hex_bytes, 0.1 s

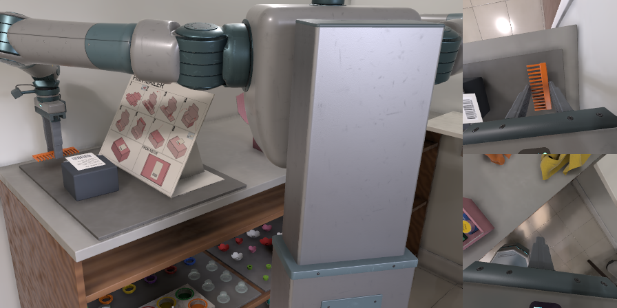R 592 362 1530, 0 100 0, 99 0 -12, 0. L -540 485 1287, 0 100 -1, -66 0 75, 48. Base. Camera 1381, 1 35 94, 100 -2 0

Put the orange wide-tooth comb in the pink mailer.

8027FA800800800800FFF7837B06FB7F97F78DEA63800800800
